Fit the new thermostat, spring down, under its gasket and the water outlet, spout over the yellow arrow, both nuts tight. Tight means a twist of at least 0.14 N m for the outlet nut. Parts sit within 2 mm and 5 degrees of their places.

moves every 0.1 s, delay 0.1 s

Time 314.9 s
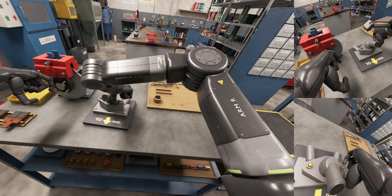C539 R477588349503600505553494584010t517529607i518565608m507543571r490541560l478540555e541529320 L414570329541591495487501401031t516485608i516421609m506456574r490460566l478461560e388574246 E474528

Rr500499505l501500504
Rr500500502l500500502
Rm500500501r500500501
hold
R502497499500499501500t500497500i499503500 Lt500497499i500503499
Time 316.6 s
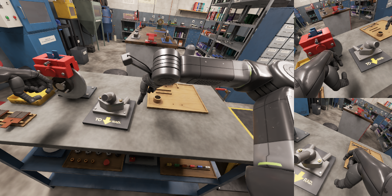C539 R501572343471596504506498600047t515504624i515589624m507544574r490540566l479539559e590531311 L413570329541591495486501401010t517471606i518437607m506456575r490460566l479461560e387574246 E474528

R529495494499485508500 Li499497501
R525496495499487507500 Lm500500502r500500501l500500501
R519497496498491505500 Lm500500501
R514498496498494503500 L502499501500499501500
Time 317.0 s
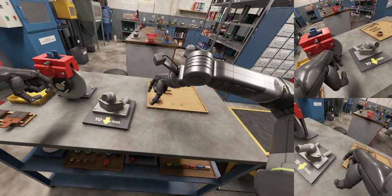C539 R512570341461592496487499599047t515504623i515589624m507544574r490540566l479539559e608540301 L413570329541591495487501401009t517470606i518436607m506457574r490460566l479460560e387574246 E474528

R507498497 L513499507501495502500
L526498514501489504500
L538499520501485506500
L543499524502482507500
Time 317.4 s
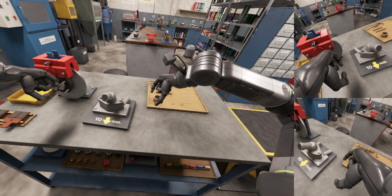C539 R514570340460591493484500599047t515504623i515589624m507544574r490540566l479539559e613543297 L420570333538593499496501400009t517470606i518436607m506456574r490460566l479460560e389574248 E474528

L545500525502481508500
L544501525501481508500
L543504524500481508500
L541508523500482507500
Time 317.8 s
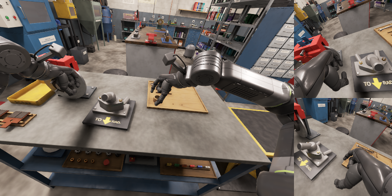C539 R514570340460591493484500599047t515504623i515589624m507544574r490540566l479539559e613543297 L437571343527596509521503402009t517470606i518436607m506456574r490460566l479460560e397572257 E474528

L537512521500482507500
L530515517500485506500
L520518511500490504500
L510519505500495502500
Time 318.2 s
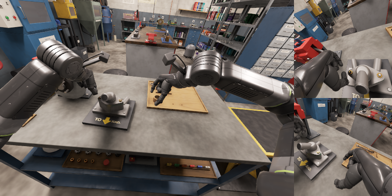C539 R514570340460591493484500599047t515504623i515589624m507544574r490540566l479539559e612543297 L450576351516598513542505409009t517470606i518436607m506456574r490460566l479460560e409569267 E474528

L503512501
hold
hold
hold
hold
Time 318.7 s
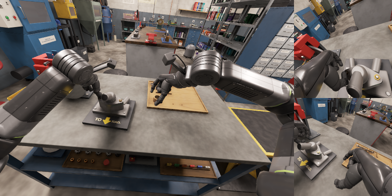C539 R514570340460591493484500599047t515504623i515589624m507544574r490540566l479539559e612543297 L452580353514598513544506410009t517470606i518436607m506456574r490460566l479460560e412571268 E474528

hold
R499499498
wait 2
L500500499
L499503499
L499506499
R499499499 L498509498
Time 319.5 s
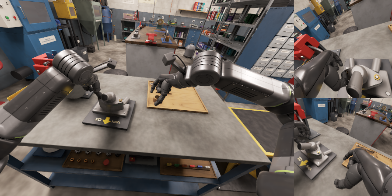C539 R514570340460591493484500599047t515504623i515589624m507544574r490540566l479539559e612543297 L452581353514598513544506410009t517470606i518436607m506456574r490460566l479460560e412572268 E474528

L498511498501499500500
L498511499
L499509499e498503498
L500507499
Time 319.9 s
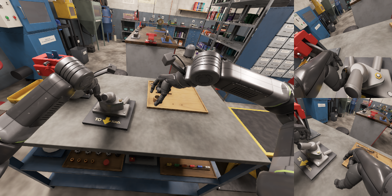C539 R514570340460591493484500599047t515504623i515589624m507544574r490540566l479539559e612543297 L451586353514598514545507411009t517470606i518436607m506456574r490460566l479460560e412575267 E474528

L500505498
hold
hold
hold
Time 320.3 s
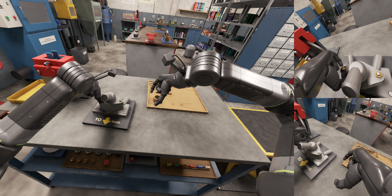C539 R514570340460591493484500599047t515504623i515589624m507544574r490540566l479539559e612543297 L451588353514598514545506411009t517470606i518436607m506456574r490460566l479460560e411576266 E474528

L499498499500501499500t500497500i500502500
Lt500495500i500505500
hold
Lt500499500i500505500
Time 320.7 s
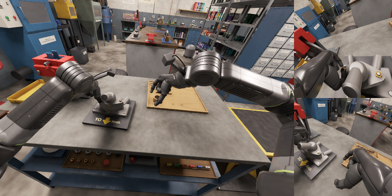C539 R514570340460591493484500599047t515504623i515589624m507544574r490540566l479539559e612543297 L451588353515598514544506410005t517468607i518438608m506457574r490460566l479460560e411576266 E474528

Lt501502500i501505500
Li501505500
Lt500502500i500505500
Lt500496498i500503498
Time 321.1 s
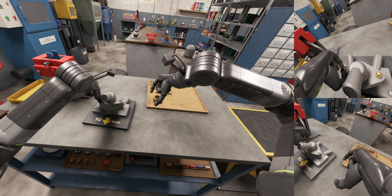C539 R514570340460591493484500599047t515504623i515589624m507544574r490540566l479539559e612543297 L451588353515598514544506410004t518469607i519444608m506457574r490460566l479460560e411576266 E474528

Lm500500498r500500499l500500499
Lt500495498i501503498r500500498l500500498
Lt500496498i501505498m500500498r500500497
Lt500496498i501506497m500500498l501500498
Lt500495498i501507497m500500498
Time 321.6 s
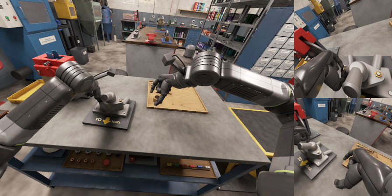C539 R514570340460591493484500599047t515504623i515589624m507544574r490540566l479539559e612543297 L451588353515598514544506410002t518467606i519443608m506456572r490460564l478460558e411576266 E474528

Lt500495497i501507496m500500498r500499499
Lt501494497i502508496r500499499l500500499
hold
Lt501492496i502509495m500500499r500500499l500500499
hold
Lt500491495i501510494m500500499r500500499l500499499
hold
Lt501490494m500500499r500500499
Lt501489494i502511493m500500499r500500499l500500499
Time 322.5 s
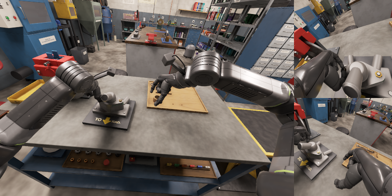C539 R514570340460591493484500599047t515504623i515589624m507544574r490540566l479539559e612543297 L451588353515598514544506410002t518467607i519444608m507456569r490459561l478460555e411576266 E474528

hold
Lt502488493i503512492m500500499r500499499
hold
Lt502487492i503514491m500500499r500499499
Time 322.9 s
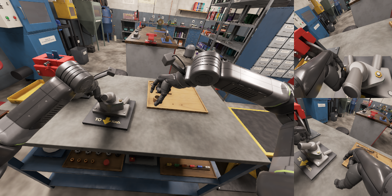C539 R514570340460591493484500599047t515504623i515589624m507544574r490540566l479539559e612543297 L451588353515598514544506410002t517467607i518443608m507456568r490459560l478460554e411576266 E474528

hold
Lt501485492m500499499l501500499
hold
L500500500500501500500t502484491i503515490m500500499r499500499
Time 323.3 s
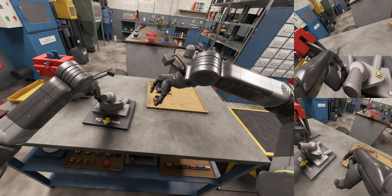C539 R514570340460591493484500599047t515504623i515589624m507544574r490540566l479539559e612543297 L451588353515598514544506410002t518467607i519444608m507456567r490458560l478460554e411576266 E474528

hold
Lt502483490i503516489m500500499r500500499l500499499
hold
Lt502482488i504517488m500500499r500500499
hold
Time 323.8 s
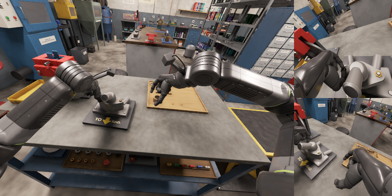C539 R514570340460591493484500599047t515504623i515589624m507544574r490540566l479539559e612543297 L451588353515598514543506410002t518467607i519444608m507456565r490458558l479459553e411576267 E474528

L500500500500502500500t502481488i504518487m500500499r500499499l500500499
L499500500500505500500
L499500500500509500500t503480487i505519487m500499499r500499499
L499500500500510500500t503479486i505520486
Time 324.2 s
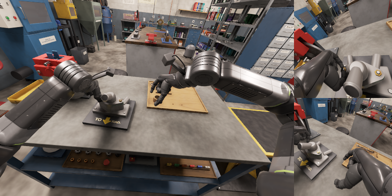C539 R514570340460591493484500599047t515504623i515589624m507544574r490540566l479539559e612543297 L451588353516598513539506408002t518467607i518444608m507456564r490457557l478459552e410576266 E474528

L500499500500508500500
L500500500501505500500t502478485i505521485m500500499r500500499
hold
hold
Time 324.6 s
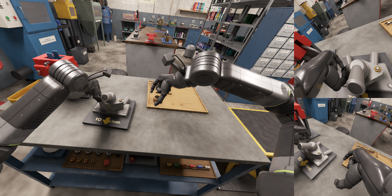C539 R514570340460591493484500599047t515504623i515589624m507544574r490540566l479539559e612543297 L451588353517598512531506405003t519467607i518444608m507455564r490457557l478459552e409576265 E474528

L500500500500504501500
L500500500499507501500
L500500500499508500500
L500500500500508500500
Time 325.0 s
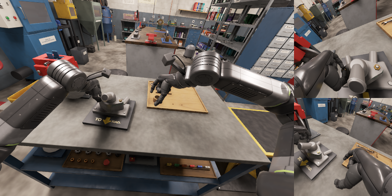C539 R514570340460591493484500599047t515504623i515589624m507544574r490540566l479539559e612543297 L451588353517598510524505403003t520467608i518444609m507455563r490457557l478459552e409576265 E474528

hold
hold
Lt500477483i505521484l500499499
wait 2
L501500500501504500500
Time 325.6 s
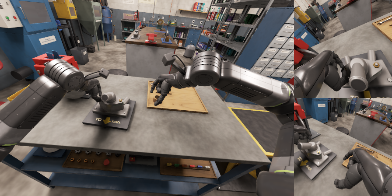C539 R514570340460591493484500599047t515504623i515589624m507544574r490540566l479539559e612543297 L451588353518598509521505402003t520467608i518443609m507455563r490457556l478458551e408576265 E474528

L501500500501507500500
L501500500501508500500
L501500500500507500500
hold
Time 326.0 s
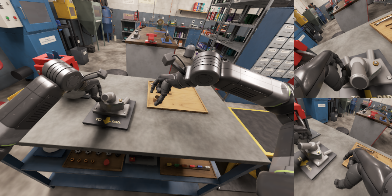C539 R514570340460591493484500599047t515504623i515589624m507544574r490540566l479539559e612543297 L451588353518598509513506401003t521467608i518443609m507455563r490457556l478458551e407576264 E474528

hold
hold
L501500500500504500500t498477483
L501500500500506499500
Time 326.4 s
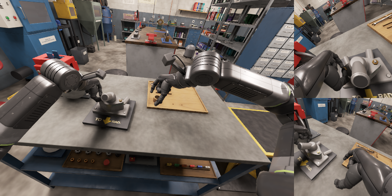C539 R514570340460591493484500599047t515504623i515589624m507544574r490540566l479539559e612543297 L451588353519598508511506401003t521467608i518443609m507455563r490457556l478458551e407576264 E474528

L501500500500507499500
L502500500501507500500
hold
hold
